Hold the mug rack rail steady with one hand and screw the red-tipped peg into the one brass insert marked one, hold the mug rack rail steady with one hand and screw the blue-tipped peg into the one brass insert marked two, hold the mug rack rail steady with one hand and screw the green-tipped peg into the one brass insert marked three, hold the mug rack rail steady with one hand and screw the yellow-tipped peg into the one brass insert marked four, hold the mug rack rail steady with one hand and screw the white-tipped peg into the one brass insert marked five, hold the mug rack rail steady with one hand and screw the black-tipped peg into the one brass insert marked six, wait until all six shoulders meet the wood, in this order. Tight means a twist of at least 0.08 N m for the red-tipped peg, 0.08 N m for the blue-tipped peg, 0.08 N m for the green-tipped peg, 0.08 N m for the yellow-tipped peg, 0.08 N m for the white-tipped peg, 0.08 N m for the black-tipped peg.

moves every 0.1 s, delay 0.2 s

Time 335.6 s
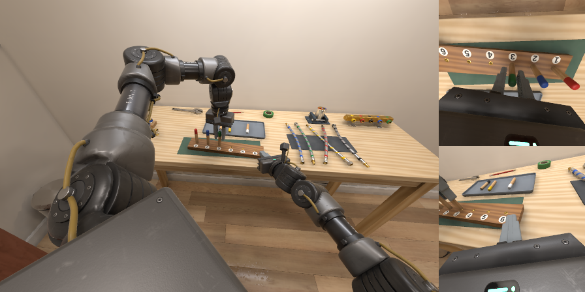C541 R544627384482533593598500519000e573598259 L499619400500600500403500526023e447537373

L500501500500521500494
L500501501500544500500
L500501501500554500495e502494499
L501501501500556500500
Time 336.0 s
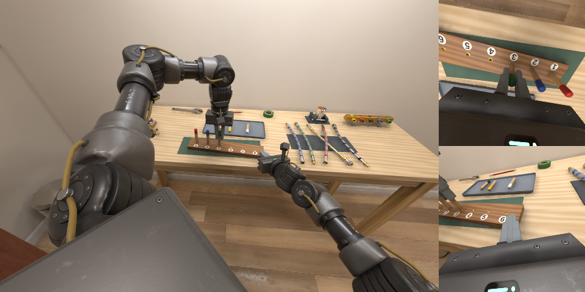C541 R544627384482533593598500519000e573597259 L499619400500600500402500519013e447537373

L501501501500557500495
L501501501500556500504e503493499
L501501501500557500500
L501501500500556500500
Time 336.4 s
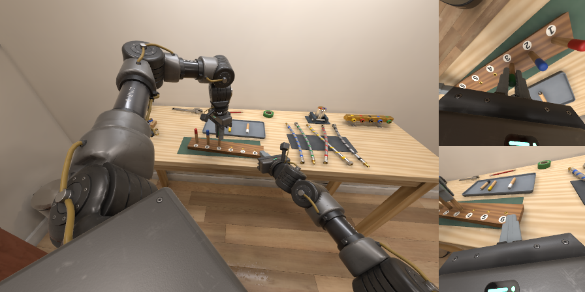C541 R544627384482533593598500519000e573597259 L499619400500600500446500584013e447535372

L501501500500556500500
L501501500500557500500e503492498
L501501500500557500500e502495499
L501501500500557500500
